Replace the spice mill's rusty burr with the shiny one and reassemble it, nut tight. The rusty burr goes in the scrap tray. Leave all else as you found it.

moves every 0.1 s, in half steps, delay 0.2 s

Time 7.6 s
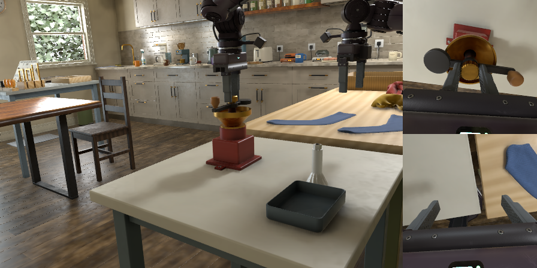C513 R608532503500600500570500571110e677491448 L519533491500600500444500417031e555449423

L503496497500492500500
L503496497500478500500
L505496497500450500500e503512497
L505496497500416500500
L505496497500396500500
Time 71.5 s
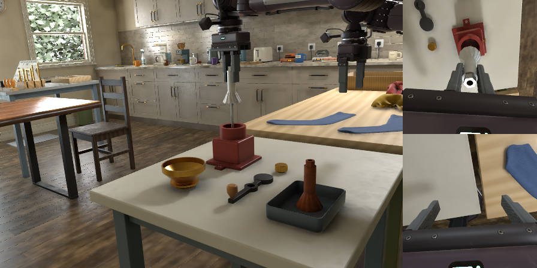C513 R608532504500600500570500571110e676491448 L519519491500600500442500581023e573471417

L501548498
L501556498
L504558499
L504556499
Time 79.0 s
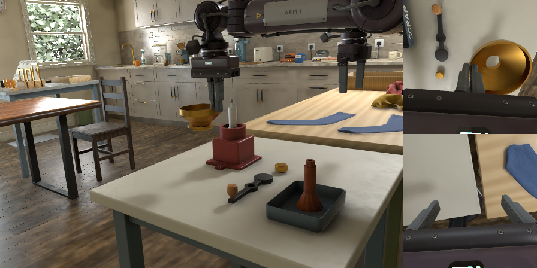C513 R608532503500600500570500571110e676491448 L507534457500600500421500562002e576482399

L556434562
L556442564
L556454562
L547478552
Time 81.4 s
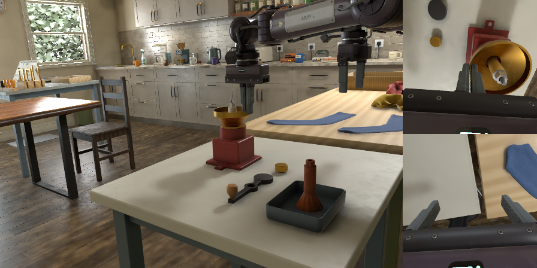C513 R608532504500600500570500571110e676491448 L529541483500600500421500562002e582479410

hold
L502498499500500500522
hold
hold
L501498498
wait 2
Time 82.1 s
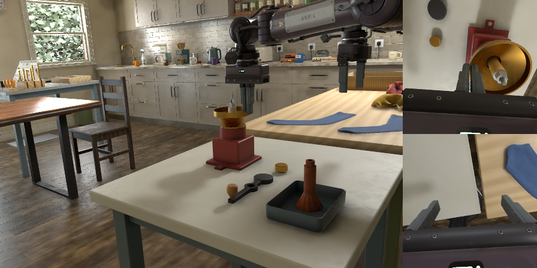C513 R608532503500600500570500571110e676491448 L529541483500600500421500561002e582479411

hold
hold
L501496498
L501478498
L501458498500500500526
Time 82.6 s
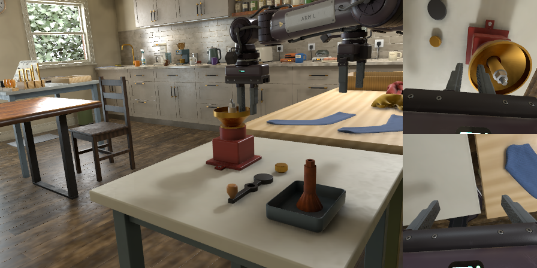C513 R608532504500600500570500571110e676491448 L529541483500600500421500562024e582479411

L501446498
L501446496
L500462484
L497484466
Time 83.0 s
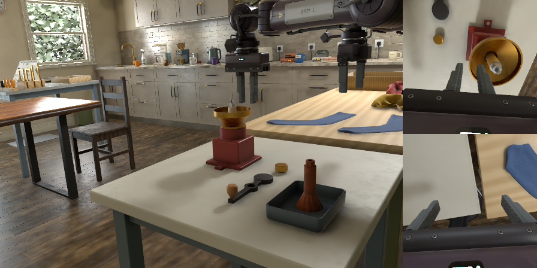C513 R608532504500600500570500571110e676491448 L529532483500600500421500562024e581479410

L495508441
L494528421
L491542413
L491548411
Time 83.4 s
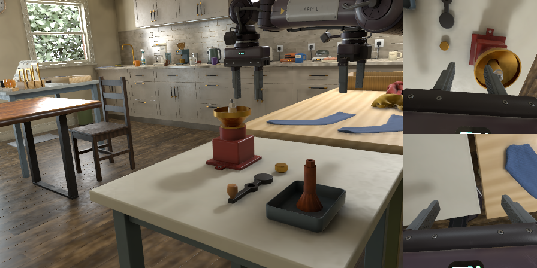C513 R608532504500600500570500571110e676491448 L528530474500600500421500562050e581482404

L492554415
L493560419
L495566425
L494570429
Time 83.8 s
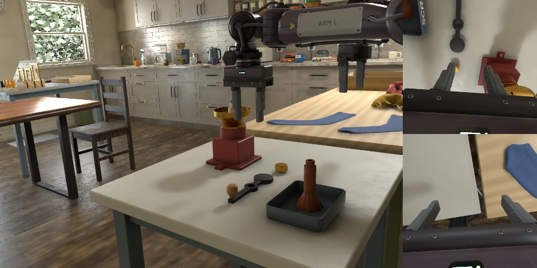C513 R608532503500600500570500571110e676491448 L526542455500600500421500562050e588488391

L495574441500502500500
L498574455e512504491
L501562473e503502497
L501542487
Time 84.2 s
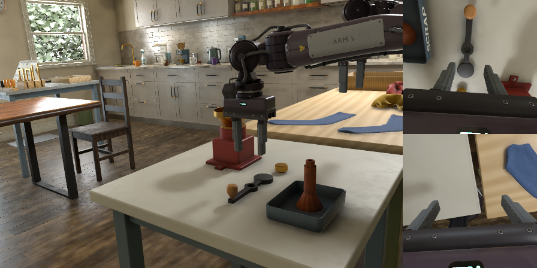C513 R608532503500600500570500571110e676491448 L524558440500600500422500562050e594490386

L501520498
hold
hold
hold
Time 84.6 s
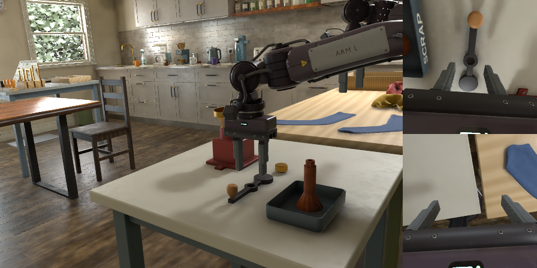C513 R608532503500600500570500571110e676491448 L524566438500600500422500562050e595490386

L502520499
L501542502498500501500
L501548502
L500542500
L502524499
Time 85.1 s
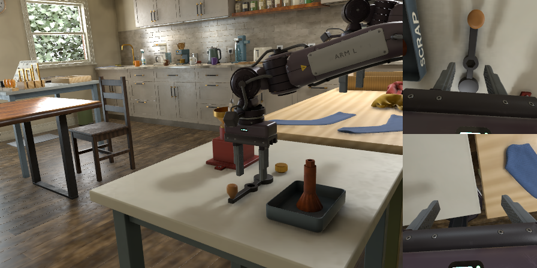C513 R608532503500600500570500571110e676491448 L524571438500600500422500562050e594490388

hold
hold
L504498499500498500473
L502498499
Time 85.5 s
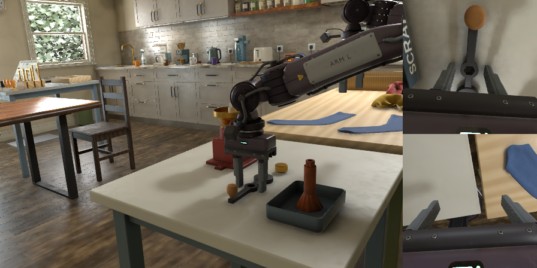C513 R608532504500600500570500571110e676491448 L524577439500600499422500562050e592489389

hold
hold
hold
hold
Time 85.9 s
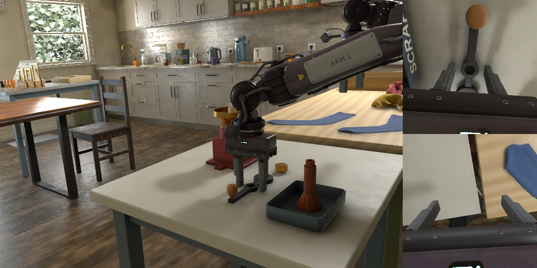C513 R608532503500600500570500571110e676491448 L524577439500600499421501562050e592489390

hold
hold
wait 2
L501476498
L502452499
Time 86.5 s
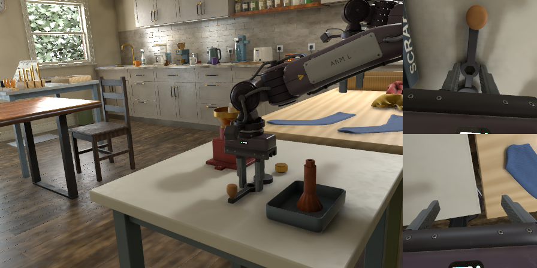C513 R608532503500600500570500571110e676491448 L524577439500600499421501562033e592489390

L502426506
L502406516
L499398527
L498402540
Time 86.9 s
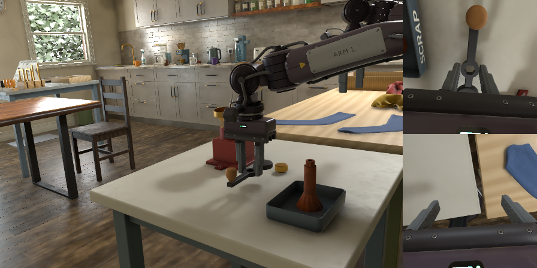C513 R608532503500600500570500571110e676491448 L524565439500600499421500562033e594490387

L495406553
L496412561
L496420569
L495428576
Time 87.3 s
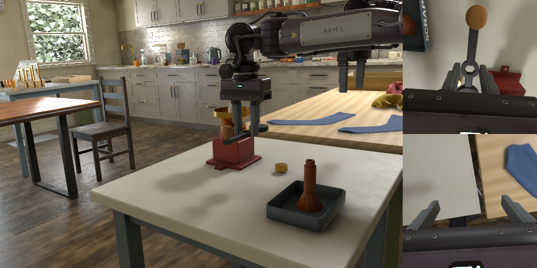C513 R608532503500600500570500571110e676491448 L523544449500600499421500562033e590489388

L495434582
L495442588
L494452593502500501500
L494462595
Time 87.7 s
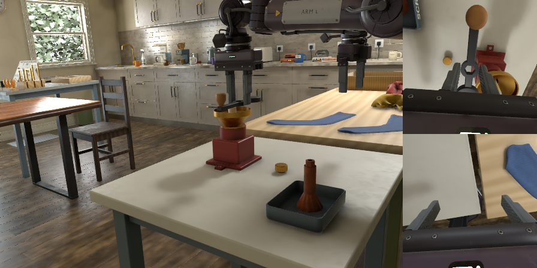C513 R608532503500600500570500571110e676491448 L521530467500600499421501562033e581485398

L496482586
L496500571
L499520542
L500530516
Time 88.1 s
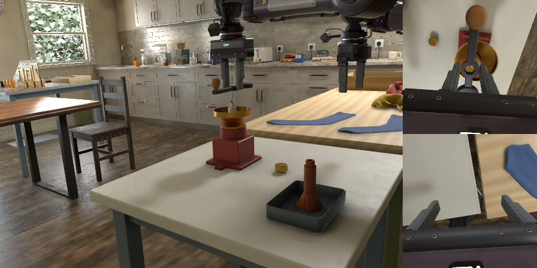C513 R608532504500600500570500571110e676491448 L519524485500600499421500562033e575474414

L502532499
L501526496
L501516496
hold
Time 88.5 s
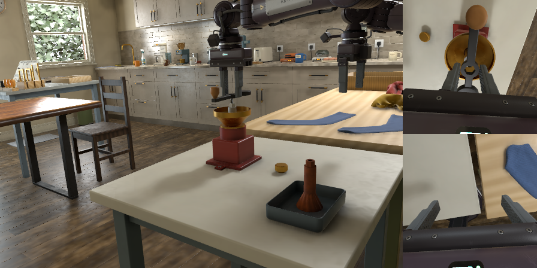C513 R608532504500600500570500571110e676491448 L519531491500600500421500562033e574470420

hold
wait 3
L503496495
L502496493
hold
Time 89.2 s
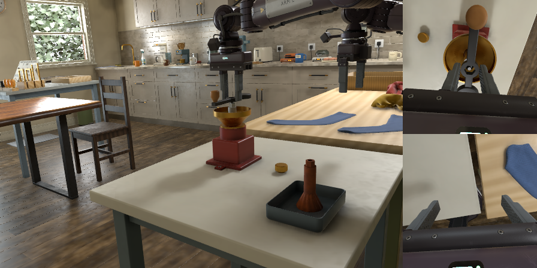C513 R608532504500600500570500571110e676491448 L519532491500600500421500562033e574470420

hold
hold
L501498498
L502500499
L502502499499498498500
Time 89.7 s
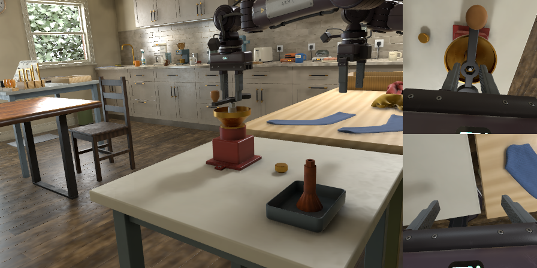C513 R608532504500600500570500571110e676491448 L519532491500600500421500562033e575470419

L501504498
L501506498500500500500
L503506497
hold
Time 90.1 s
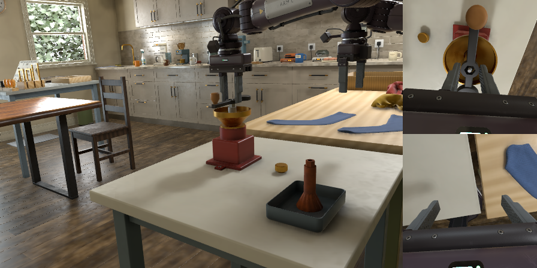C513 R608532504500600500570500571110e676491448 L519534491501600500421501561033e574469420

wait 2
L503504497
L503502497500502500500
L505502497
hold
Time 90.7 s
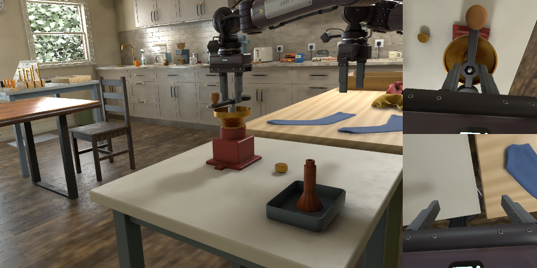C513 R608532503500600500570500571110e676491448 L519534491500600500421501561033e574469421

L506502498
hold
L501496498
L502496493
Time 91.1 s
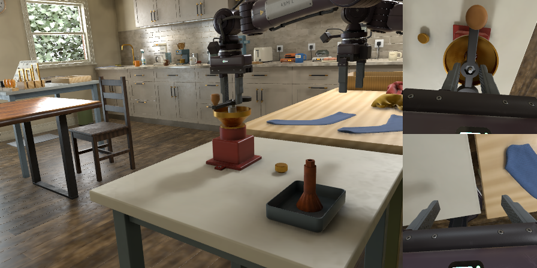C513 R608532504500600500570500571110e676491448 L519535491501600499421501562033e574469420

L503498495
L501500498
L502500499
hold
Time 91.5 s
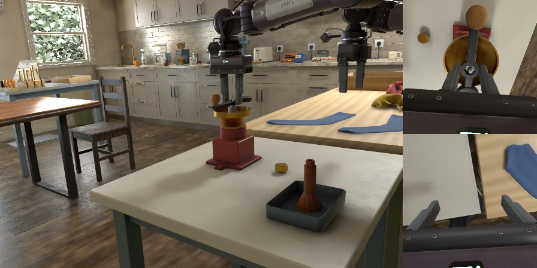C513 R608532504500600500570500571110e676491448 L519535491500600500421501562033e574469420

hold
hold
L503502495
L501508496500500500517
L501506498
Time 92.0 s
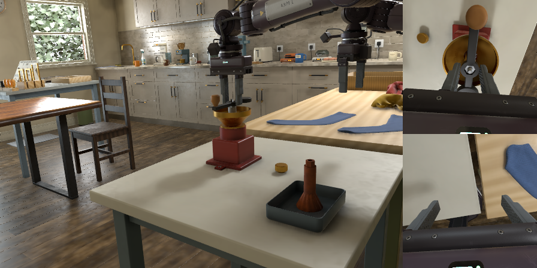C513 R608532504500600500570500571110e676491448 L519535491500600499421501562033e574469421

hold
hold
hold
hold
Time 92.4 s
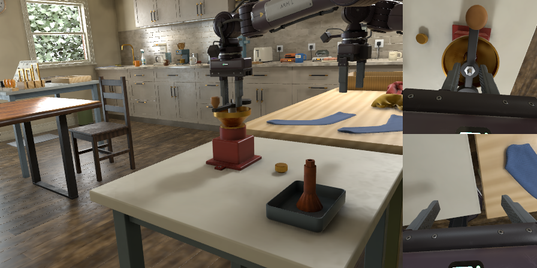C513 R608532503500600500570500571110e676491448 L519537491500600499421501562037e574469421

L503494497
L503476497
L503460495500500500496
L508456490501498502500
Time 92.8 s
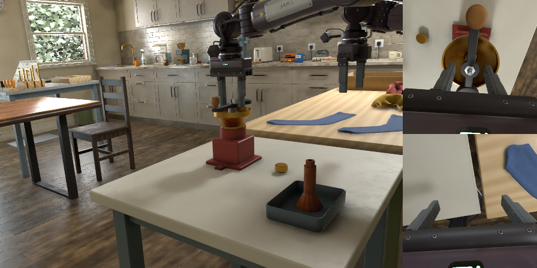C513 R608532504500600500570500571110e676491448 L519536491501600499421501562050e574469421

L516460481501494502500
L537478461500490500500
L559498443499486498500
L571520433499484498500
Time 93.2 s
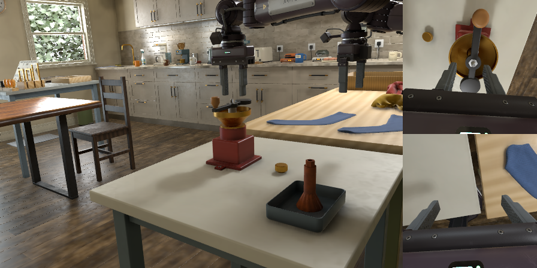C513 R608532504500600500570500571110e676491448 L520529490500600500421500561046e575472417

L573538431500484500500
L566558437498484501500
L556574448498484501500
L544586457500484500500
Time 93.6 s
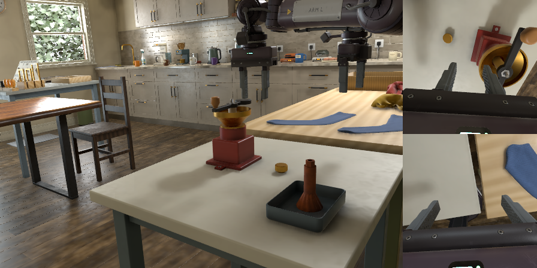C513 R608532503500600500570500571110e676491448 L535531476500600500414500551046e584484402

L537592467500484500500e550514478
L527594476500484500500
L516592483500484500500
L508574492500490500500
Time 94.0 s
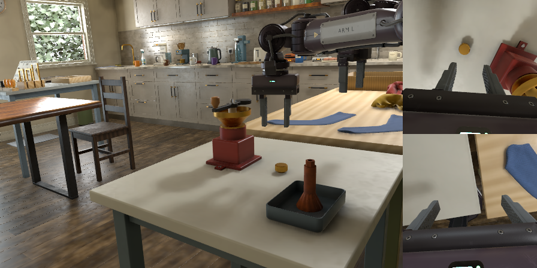C513 R608532504500600500570500571110e676491448 L545550466500600500408500540046e594489393

L505550497500494500500
L502522499
L499504498
hold
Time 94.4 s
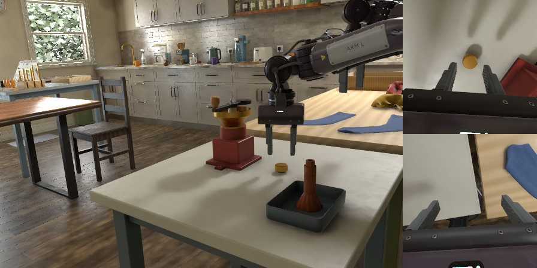C513 R608532504500600500570500571110e676491448 L548567465500600499405500532046e599489396

L501498498
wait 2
L500498500
hold
L500500500
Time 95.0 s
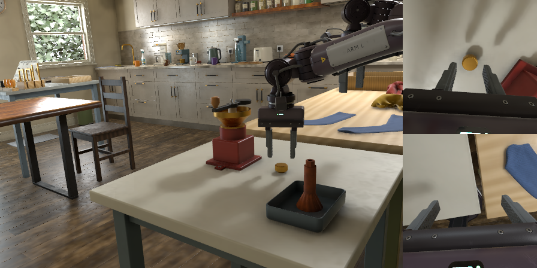C513 R608532504500600500570500571110e676491448 L547567465500600499405500531046e599488396

hold
hold
hold
L504516499e496498501
L504534499502500499500e494498502
